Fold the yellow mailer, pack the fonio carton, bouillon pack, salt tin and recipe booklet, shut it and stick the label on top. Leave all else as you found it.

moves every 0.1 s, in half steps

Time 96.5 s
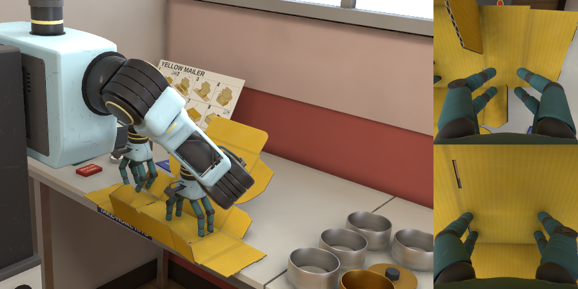C520 R492681590500600501425500566103t519440630i519559631m481559631r481442631e511618516 L453673627500600500427500568025t519522629i519481629m481481629r481519629e377612627

Rt500503501i500497501m500497501r500503501 Lt500505501
Rm500498501r500502500 L500502500
Rt500502501i500498501 Li500494501m500494501
Rr500501501
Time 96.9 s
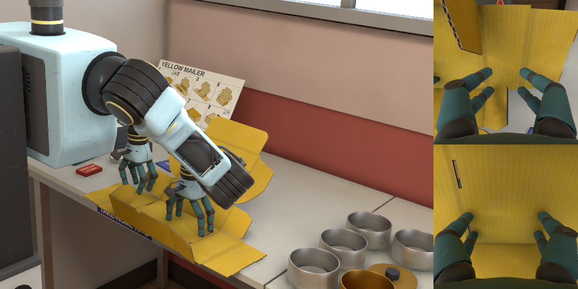C520 R492681590500600500425500566103t519440631i519559631m481559631r481441631e511618516 L453673627500600500427500568043t519530631i519470631m481470631r481530631e377612627

Rm500499501r500501501
hold
Ri500499500m500499500r500501500 L501500498
hold
hold
L500500500
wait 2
Lm500506501r500494501
Lm500513497r500487497
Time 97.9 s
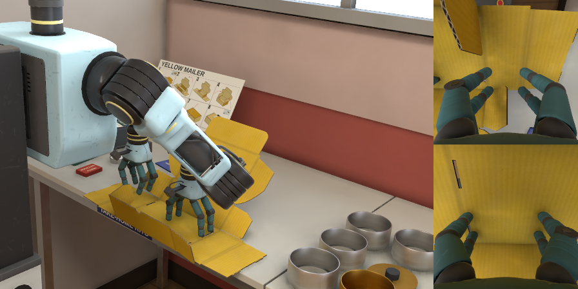C520 R492681590500600500425500566103t519440631i519559631m481559631r481441631e511618517 L452673627500600500427500568043t519530631i519470631m481471631r481529631e377612627

Lm500513497r500487497
Lm500513496r500487496
Lm500512496r500489496
Lm500511497r500490497
